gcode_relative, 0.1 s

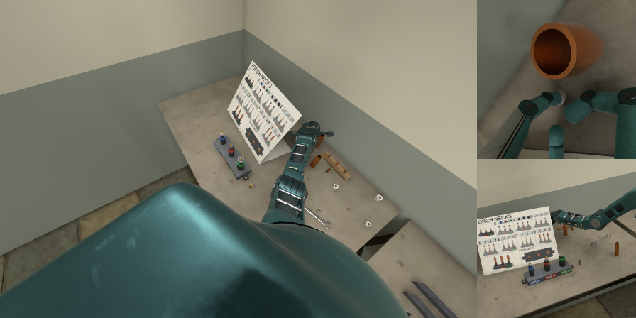R 710 264 16, 43 27 -86, -88 -9 -47, 10, tips 0 0 152, 17 10 112, -17 10 112. Base. Camera 75 53 709, 34 40 -85, 76 -65 0

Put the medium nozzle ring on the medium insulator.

G91 G1 X-7.6 Y-3.7 Z0.5 A-0.7 B0.7 C-0.1 S10.0
